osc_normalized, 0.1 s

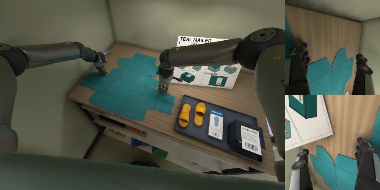R 691 -95 886, 52 -15 -84, -81 23 -54, 126, tips 0 -76 145, 23 72 147, 0 72 147, -23 72 147. L 807 350 897, 66 -5 -75, 70 -31 64, 126, tips 0 76 145, 23 -74 146, 0 -74 146, -23 -72 147. Base. Head 6 54. Camera 124 9 1480, 58 6 -81, 10 -99 0

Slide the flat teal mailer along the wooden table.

[0.000, 0.000, 0.000, 0.000, 0.000, 0.000, -1.00, 0.000, 0.000, 0.000, 0.000, 0.000, 0.000, 0.000, 0.000, 0.000, 0.000, 0.000, 0.000, 0.000, 0.000, 0.000, 0.000, 0.000, 0.000, -1.00, 0.000, 0.000, 0.000, 0.000, 0.000, 0.000, 0.000, 0.000, 0.000, 0.000, 0.000, 0.000, 0.000, 0.000, 0.000, 0.000, 0.000]
